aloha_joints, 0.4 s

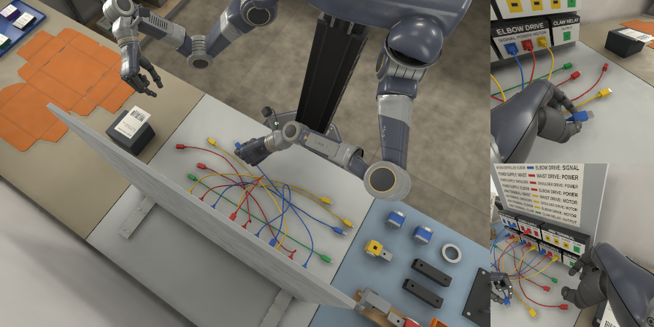R joints 62 47 -10 90 80 -115 -6, 415 -367 272, -1 62 -79, 96 23 17, 11, tips 15 28 124, 15 66 126, 7 44 74, -10 40 66, -21 39 60. L joints 19 71 -124 106 3 -40 133, 357 -114 40, -17 -57 -80, -96 28 0, 3, tips 15 -34 124, 16 -60 125, 7 -44 64, -10 -41 57, -22 -40 52. Torso joints 530. Base. Camera 739 180 1056, -31 -23 -92, -54 84 -3
[0.333, 1.242, -2.160, 1.849, 0.054, -0.702, 2.321, 0.03, 0.015, -0.034, 0.124, 0.016, -0.060, 0.125, 0.007, -0.044, 0.064, -0.010, -0.041, 0.057, -0.022, -0.040, 0.052, 1.078, 0.816, -0.183, 1.570, 1.405, -2.013, -0.103, 0.12, 0.015, 0.028, 0.124, 0.015, 0.066, 0.126, 0.007, 0.044, 0.074, -0.010, 0.040, 0.066, -0.021, 0.039, 0.060, 0.530, 0.000, 0.000, 0.000]

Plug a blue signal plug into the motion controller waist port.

[0.396, 1.342, -2.089, 2.012, 0.159, -0.915, 2.392, 0.00, 0.017, -0.050, 0.118, 0.018, -0.044, 0.119, 0.007, -0.045, 0.063, -0.010, -0.043, 0.056, -0.022, -0.042, 0.051, 1.078, 0.814, -0.183, 1.571, 1.404, -2.013, -0.104, 0.12, 0.015, 0.028, 0.124, 0.015, 0.065, 0.125, 0.006, 0.043, 0.074, -0.010, 0.040, 0.065, -0.021, 0.039, 0.060, 0.530, 0.000, 0.000, 0.000]
